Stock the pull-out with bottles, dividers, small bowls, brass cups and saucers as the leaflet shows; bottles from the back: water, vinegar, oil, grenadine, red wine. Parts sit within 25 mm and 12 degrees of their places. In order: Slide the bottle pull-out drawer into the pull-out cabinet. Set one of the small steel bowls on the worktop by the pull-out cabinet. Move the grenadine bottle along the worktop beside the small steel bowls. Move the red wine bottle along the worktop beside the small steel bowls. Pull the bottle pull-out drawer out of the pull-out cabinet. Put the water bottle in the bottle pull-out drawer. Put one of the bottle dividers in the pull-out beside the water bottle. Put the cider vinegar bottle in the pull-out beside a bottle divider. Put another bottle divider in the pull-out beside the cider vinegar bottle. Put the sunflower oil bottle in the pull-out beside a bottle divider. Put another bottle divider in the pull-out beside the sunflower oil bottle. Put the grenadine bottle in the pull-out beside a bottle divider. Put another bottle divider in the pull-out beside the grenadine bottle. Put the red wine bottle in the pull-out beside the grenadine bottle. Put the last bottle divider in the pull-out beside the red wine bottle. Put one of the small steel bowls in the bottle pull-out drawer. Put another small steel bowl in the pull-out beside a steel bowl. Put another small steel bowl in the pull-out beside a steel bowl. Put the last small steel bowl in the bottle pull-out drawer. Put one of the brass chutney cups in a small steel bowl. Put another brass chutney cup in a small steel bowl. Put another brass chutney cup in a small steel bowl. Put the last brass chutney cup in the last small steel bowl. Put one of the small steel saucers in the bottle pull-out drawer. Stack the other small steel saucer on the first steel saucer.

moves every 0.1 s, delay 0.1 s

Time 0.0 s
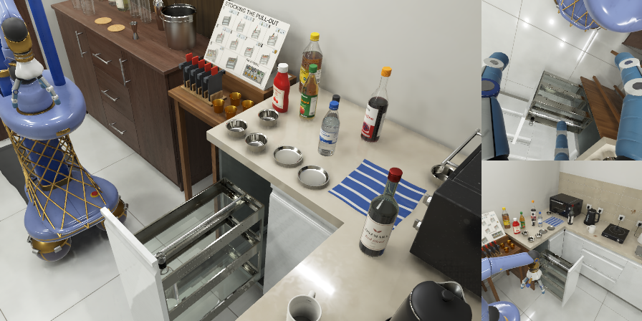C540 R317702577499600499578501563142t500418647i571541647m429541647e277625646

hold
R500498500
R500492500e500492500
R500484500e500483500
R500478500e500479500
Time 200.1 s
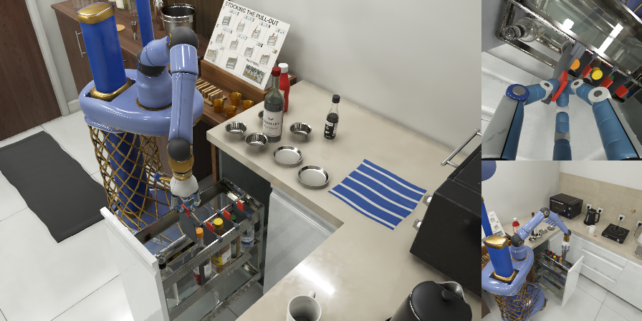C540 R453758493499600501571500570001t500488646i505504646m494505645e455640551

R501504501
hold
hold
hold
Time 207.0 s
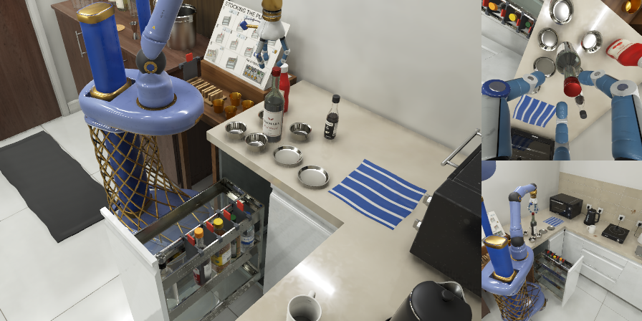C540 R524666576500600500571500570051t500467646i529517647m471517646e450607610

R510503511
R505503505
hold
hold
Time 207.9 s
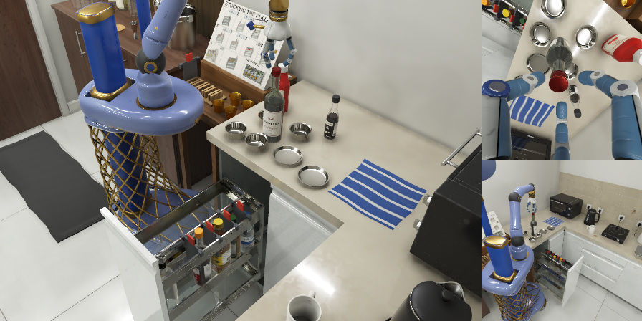C540 R529669579500600500571500570051t500467646i529517647m471517646e455609611

R501520497t500507500i493496500m507496500
R500517499t500511500i490494500m510494500
R500509500t500511500i490494500m510494500
R500503500t500511500i489494500m510494500
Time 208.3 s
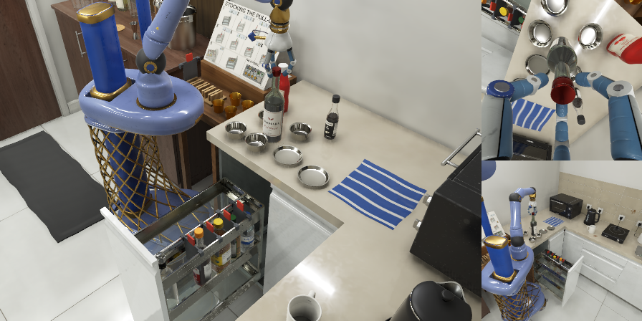C540 R530677578500600501571500570038t500473646i524514647m476514646e456610611

Rt500511500i500500499m505497500
Rt500508496i486492493m512493494
Rt500517489i473484482m525485483
Rt500518488i471483481m527484481
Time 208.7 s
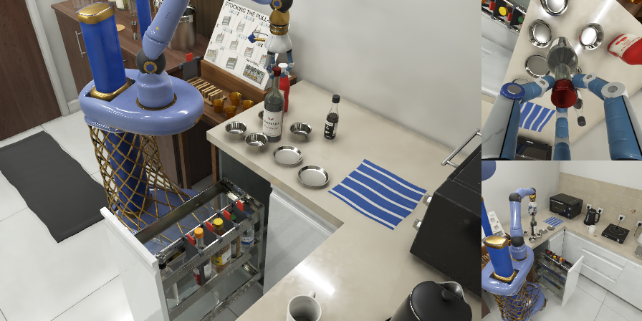C540 R530678578500600500571500570027t500481648i520512647m481511648e456610611

Rt500517491i475486485m524487485
Rt500518490i475486483m524487484
Rt500521487i471483478m529485479
R499493500t500523486i469482477m530484477
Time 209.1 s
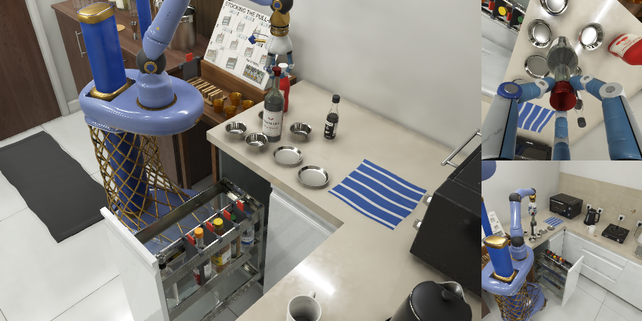C540 R530679578500600500571500570021t500482645i517510646m484509645e456610611

R499490500t500522487
R499484500
R499479499
R498477495m531486478
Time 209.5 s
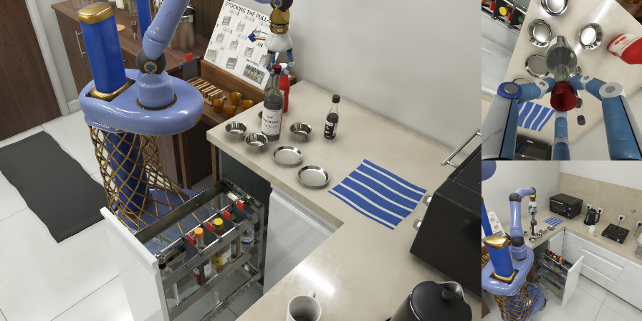C540 R530676578500600500571500570020t500483644i517509646m484508645e456610611

R496473491
R495473485
R493476479
R491480472
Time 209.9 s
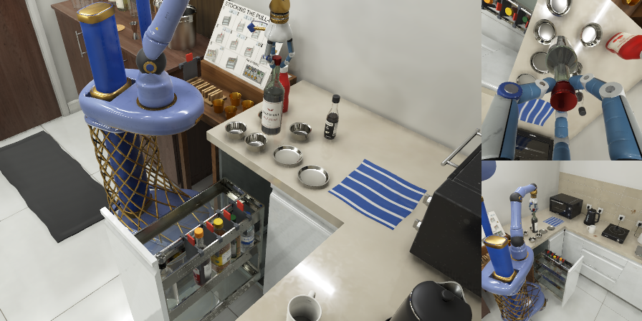C540 R529666574500600501571499570020t500483644i517509646m484509645e456610609

R489484466
R487492460
R484499456e504504487
R481505455e503504487
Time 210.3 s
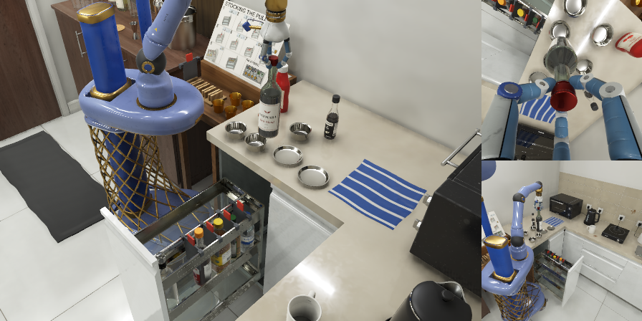C540 R524661559500600501571499570020t500483644i517509646m484509645e457611603

R478509455
R474512457
R472515459499500500500i468483476
R470517462
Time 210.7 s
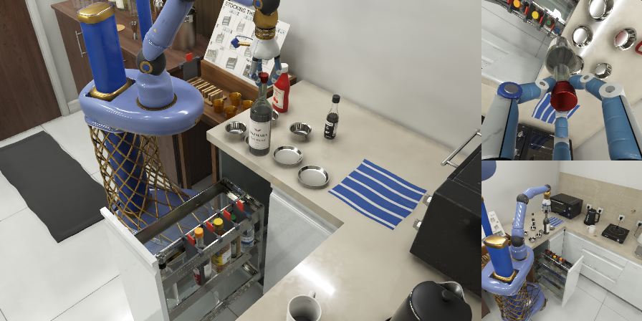C540 R514666539500600501571499570020t500483644i518509646m484509645e457612596

R469518463
R467520465
R465521468
R464522469e497502489
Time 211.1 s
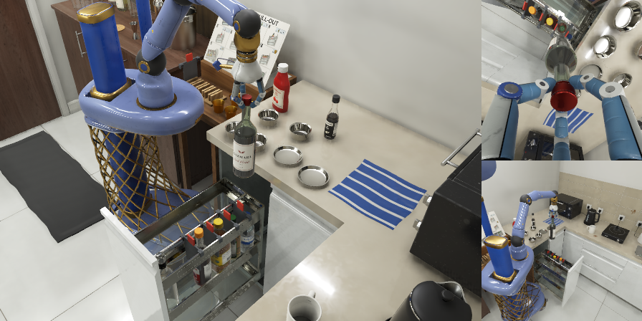C540 R501677523500600501571499570020t500483644i518509646m484509645e455612590

R463522470
R463523471
R463523472t500521488i467484476m531486477
R463524473
